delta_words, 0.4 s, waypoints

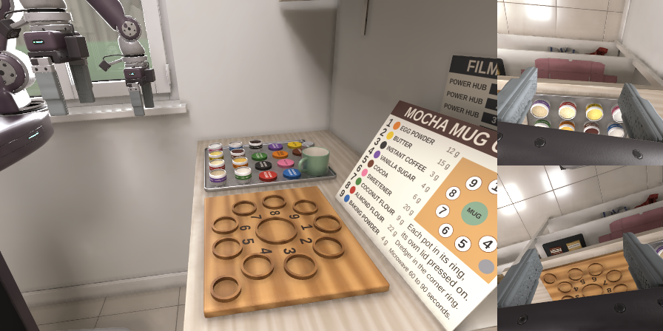R -339 106 562, 0 100 0, -2 0 100, 94. L -335 199 914, 0 100 0, -2 0 100, 94. Base. Camera 436, -2 41 91, 100 5 0

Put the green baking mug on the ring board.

R right 1 down 1 away 1 L right 1 down 1 away 1 B529542387
